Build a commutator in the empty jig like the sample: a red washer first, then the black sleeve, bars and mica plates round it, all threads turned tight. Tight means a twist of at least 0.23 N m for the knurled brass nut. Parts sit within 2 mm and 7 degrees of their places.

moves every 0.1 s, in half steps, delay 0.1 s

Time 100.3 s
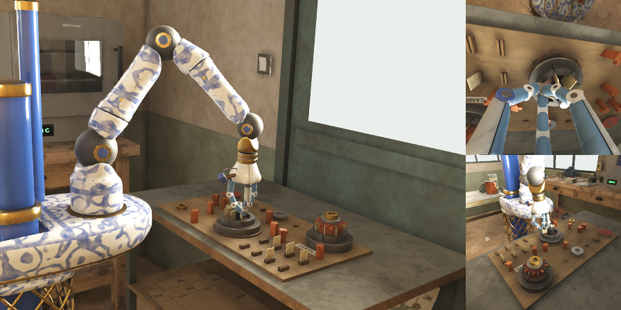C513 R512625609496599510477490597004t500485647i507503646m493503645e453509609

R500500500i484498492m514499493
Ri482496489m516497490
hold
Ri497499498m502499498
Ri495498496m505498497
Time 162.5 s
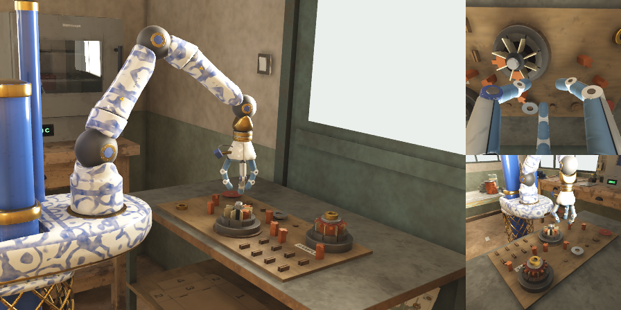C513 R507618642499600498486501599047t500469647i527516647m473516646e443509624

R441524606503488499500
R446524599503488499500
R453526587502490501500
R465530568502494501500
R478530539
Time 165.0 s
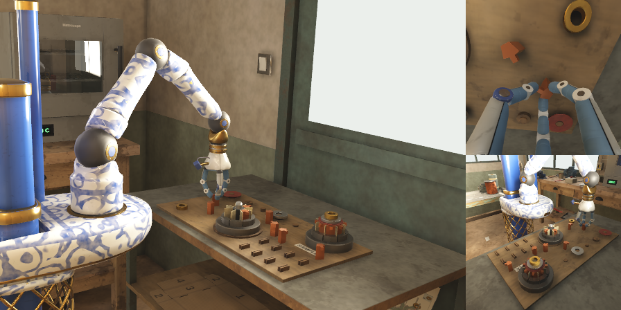C513 R492635671500600499475501597020t500482647i517509647m485509647e441518639

Rt500511495i487492493m511494493
hold
R500496500502502501500
R501480496502504501500m510494495
R501464487500508500500
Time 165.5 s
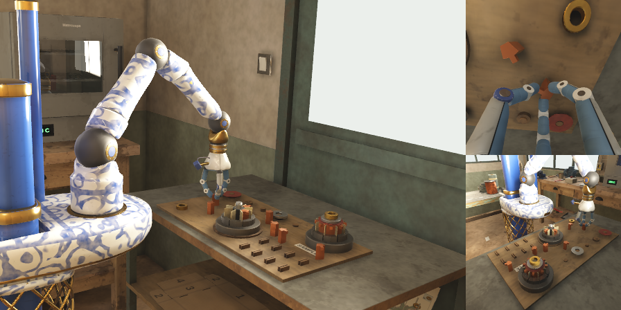C513 R492633671500600500476500597018t500484646i516509646m485509646e441517638

R504450463500520500500
R509442435500534500500
R515442407500550500500t500510496i486492493m512493494
R517448393498562499500t500512495i484491492m513492493
R518454384497572501500t500513494i483490491m515491492
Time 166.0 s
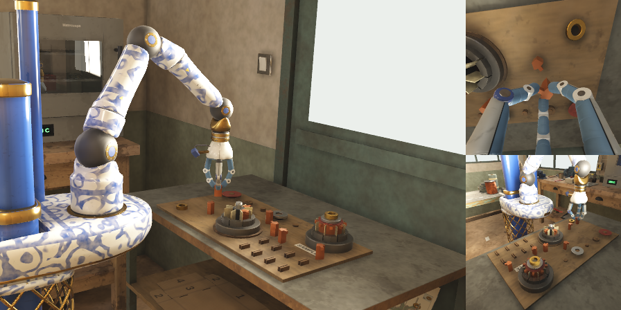C513 R495620653500600500512500599018t500484646i515509646m485509646e436507625

R516460384499576502500
R517464382499576502500e485478457
R517470382497572501500
R516484388497560501500
R516504399497548501500
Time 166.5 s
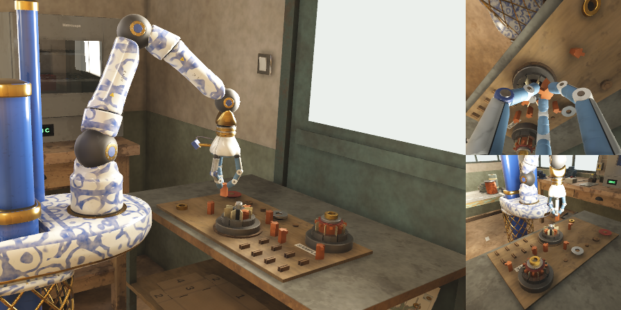C513 R498611622499600500569500572017t500485646i515509646m485508646e433502614

R511530429498534499500
R507550462498520499500
R503550486498510499500
R501538496
R498520499
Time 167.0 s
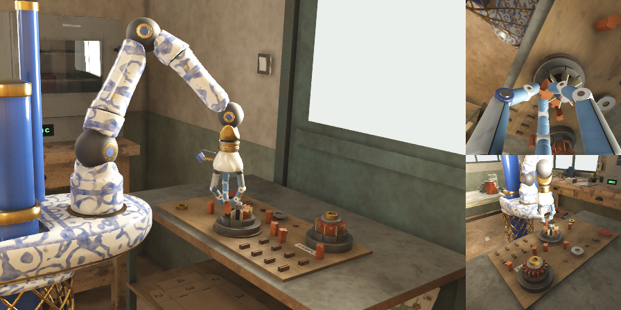C513 R500622612499600499581501559017t500485646i515509646m485508646e440505616

hold
hold
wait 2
R502500501
R505502504502500501500
R507502505
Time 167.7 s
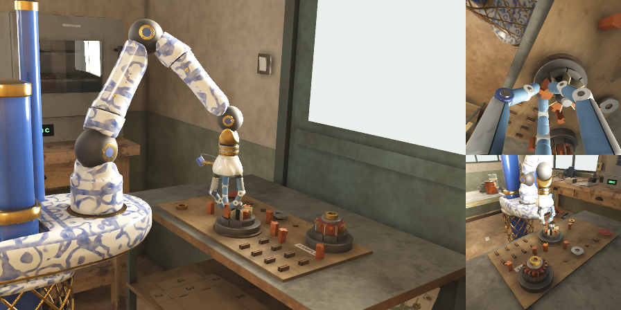C513 R500623612499600500581501559017t500485646i515509646m485508646e441505617

R509502506
R508502507
R508502507
R509500506
R506500502
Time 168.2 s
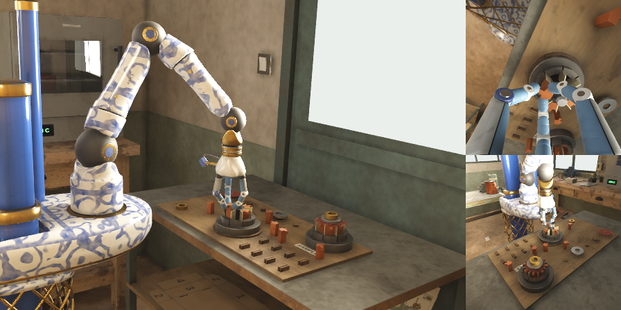C513 R502623614499600500581501559017t500485646i515509646m485508646e442506618

R502502501
R502504501
R500506500
hold
hold
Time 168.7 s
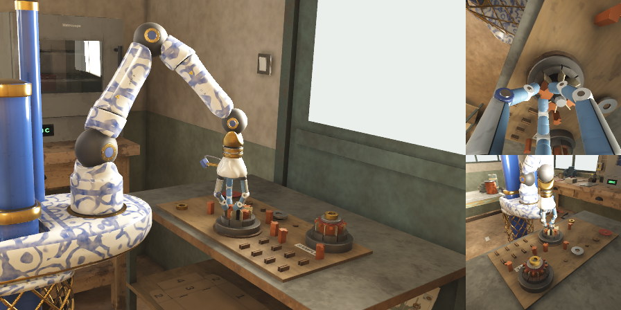C513 R503625614499600500581501559017t500485646i515509646m485508646e443507619

hold
R499500502t500506497i492494496m508496496
Rt500501500i499500500m501500500
R500500500t500499500i501500500m499500500
Rt500499500i501501500m498501500
Rt500498499i501501499
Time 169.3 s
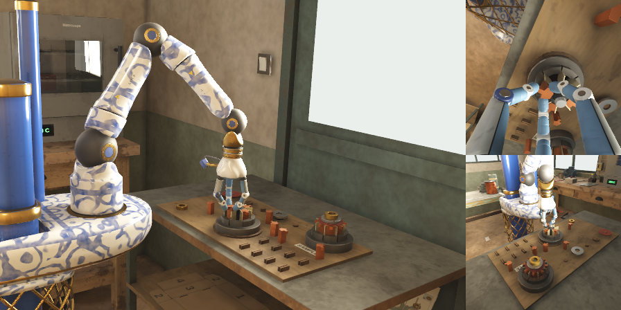C513 R503625614499600500581501559021t500483647i517510647m484509646e443507619

Rt500496500i502502500m497502500
Rt500490500i507504500m492505500
Rt500488500i510505500m490506500
Rt500490500
Rt500495500
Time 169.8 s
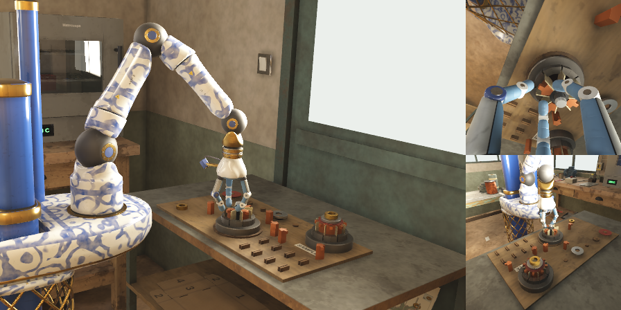C513 R503625614499600500581501559043t500470647i525514647m474515646e443507619

hold
hold
R500490500
R500472500
R509456506500504500500
R523448513500510500500e488496504
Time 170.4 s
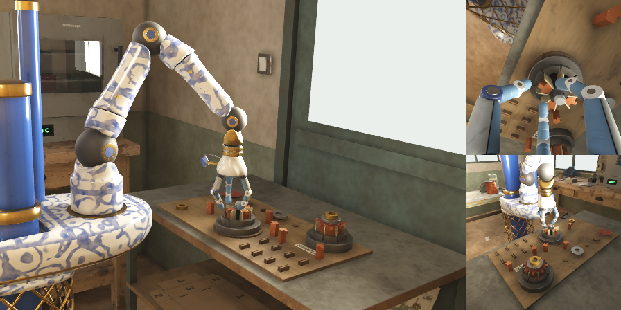C513 R503622614499600500581501559047t500469647i527515647m473516646e442506618

R546462531500520500500e509514527
R571488549500530500500
R588516561500538500500
R595534563498544499500
R590544561498542499500
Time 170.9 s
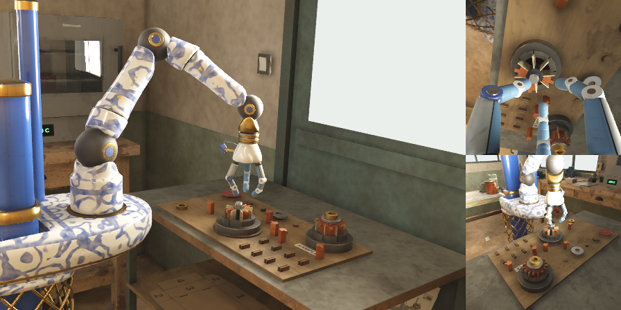C513 R519617625499600499593501536047t500469647i527515647m473516646e451516629

R579548555501534498500
R557544540503524499500
R534538522
R516526508501506496500
R506514502
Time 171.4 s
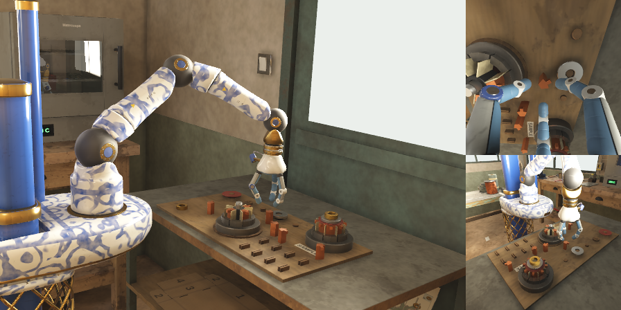C513 R535628636499600499599501515047t500469647i527515647m473516646e462530636

R500504500501500498500
hold
hold
R498508499t500505500i495498500m504498500
R498516499e501512509
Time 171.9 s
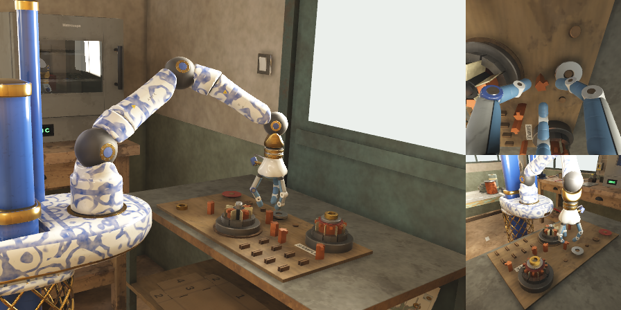C513 R535629636500600499599500514047t500469647i527515647m473516646e462530636

R500522500t500505500i495498500e503514510
R499522502t500505500i495497500m504498500
R501518498t500505500i496497500
R500512500t500505500i495497500m504498500
R500506500t500505500i495497500m504498500
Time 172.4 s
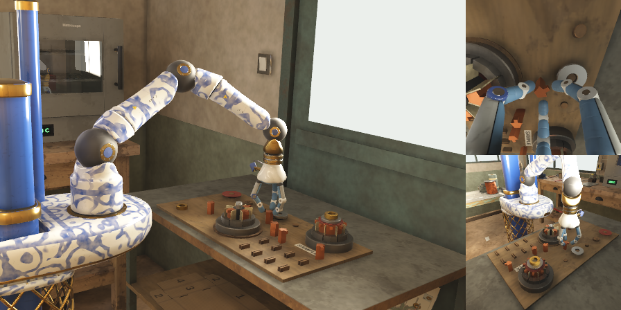C513 R535634636500600499599500514031t500478647i520511647m478513646e463533637

Rt500505500i495497500m504498500
Rt500505500i495497500m504498500
Rt500500499i495497500m504498500
Rt500499499i500500499m504498500
Rt500504499i496497498m503498499
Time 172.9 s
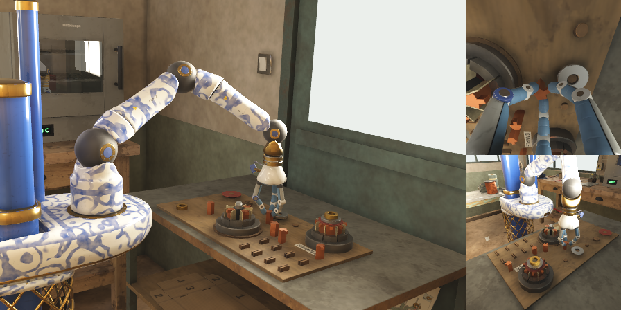C513 R535635636500600499599500514021t500482647i514508648m483510647e463533637

Rt500510497i490494495m508495496
Rt500512495i487493493m510494494
Rt500510495m510493494
Rt500510496i489493494
R500496500t500509496
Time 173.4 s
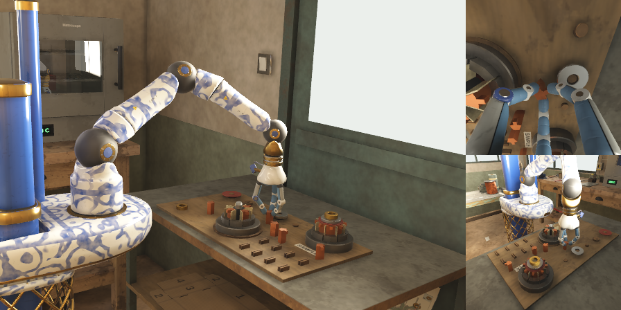C513 R535635636500600499599500514018t500484646i513508646m484510646e463533637

R500480500
R496460499500496500500
R488436497500492500500
R476418495500486500500t500510496i489492494m511493494
R449416488500482500500t500512495i487491493m513492493
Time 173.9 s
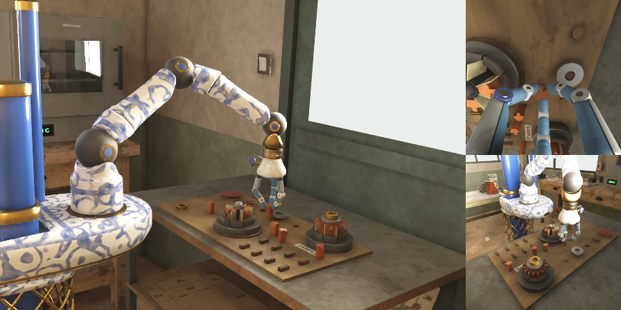C513 R534627636500600499599500517018t500483646i513508646m484510646e461529636

R424428485499478502500t500513494i486490492m514491492
R414456483499480502500i485490491m515490491
R420486484499484502500e439454480
R441520487499488502500
R466546493
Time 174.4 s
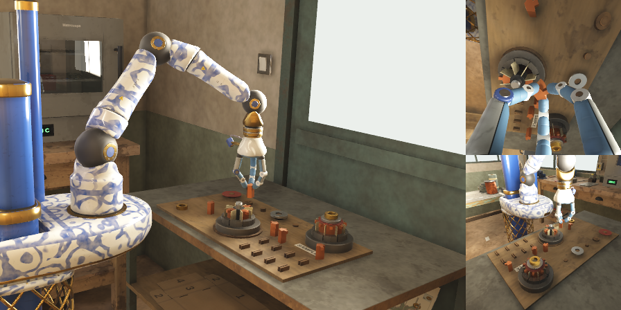C513 R516613632500600500594500533017t500484647i513508646m484509646e444512628

R488550497
R496538499
R498520499
R500506500500498500500
hold
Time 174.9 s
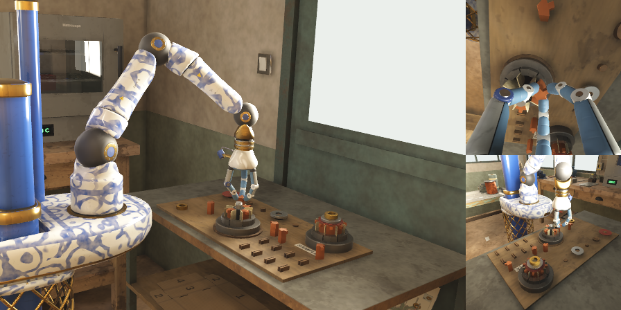C513 R512623631500600499593501535017t500484647i513508646m484509646e445514630

hold
hold
R498500495499500502500
R497502492500498504500
R498504488
R498502488
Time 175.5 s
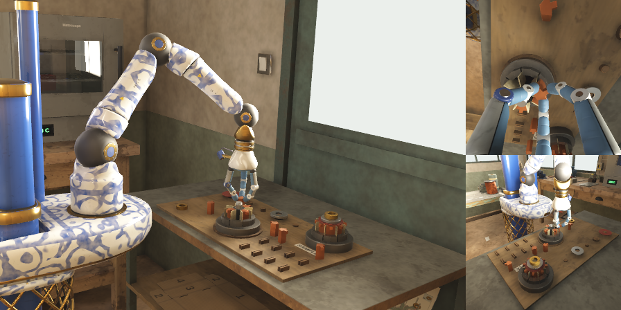C513 R511623630498600500593502537017t500484647i513508646m484509646e446514629

R497500490
R497500490
R499502491
R500502496
R501504498
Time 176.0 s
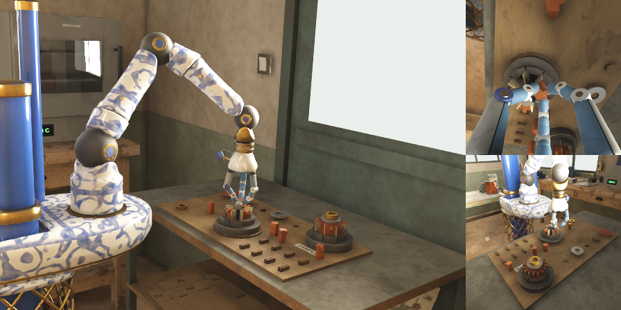C513 R511624628498600500593502537017t500484647i513508646m484509646e446514629

R500506500t500514493i486489491m514489491
R500504500
hold
hold
R500500500t500507497i493495496m507495496
Rt500501500i499500500m501500500
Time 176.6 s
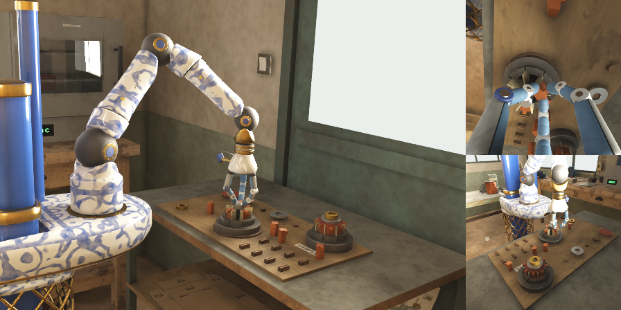C513 R511625628498600500593502537018t500483647i513507646m484509646e447514629

Rt500499500i501500500m499500500
Rt500499500i501501500m498501500
Rt500498499i501501499m498501500
Rt500498499i502501499m497501500
Rt500492500i509505500m491505501
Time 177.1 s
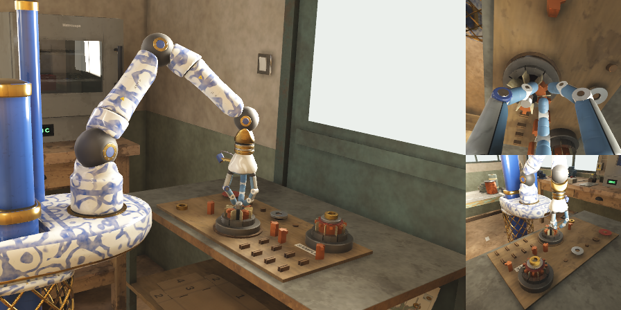C513 R511625628498600500593502537023t500480646i515509646m482510646e447514629

Rt500488500i512507500m485508500
Rm485509500
Rm487508500
Rm491505501
Rm495503501
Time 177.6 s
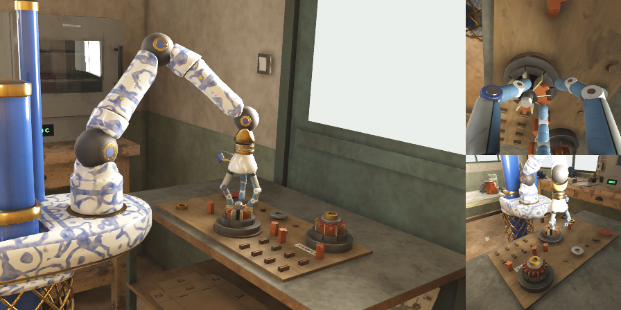C513 R511625628498600500593502537052t500468647i527515646m466520646e447514629

R500490500
R501472498m500500501
R511462487m505497500
R529462471500502500500m508495500
R550478449500504500500m507496500
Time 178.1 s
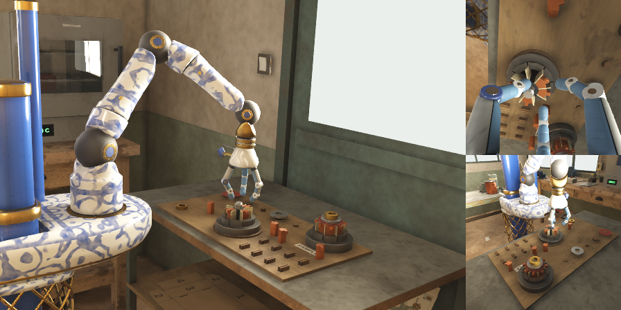C513 R514618625498600500593502537051t500468647i527516646m468519647e446512626

R571498429499508497500m505497500
R583516415499510497500e571540489
R587524410499510497500
R583530415499508497500
R573534424499508497500
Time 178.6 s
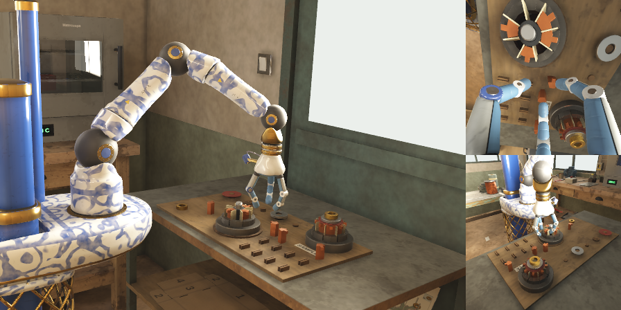C513 R534621604498600499596502529047t500468647i527516646m473516646e464522621

R554534444
R531534469
R513526488
R503512497501502498500
R500502500501502498500
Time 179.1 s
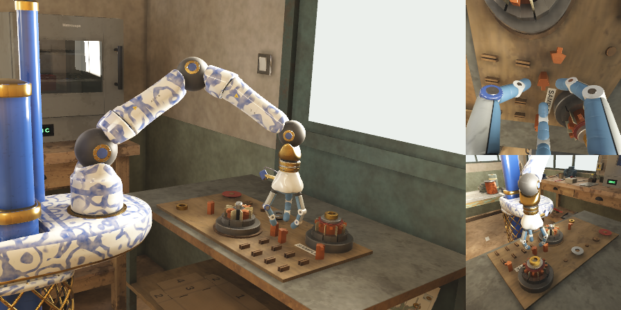C513 R542629596499600499596501527047t500468647i527516646m473516646e473529618

hold
hold
R500508500t500505500i496498500m504498500
R501516498
R500522500t500505500m504498500
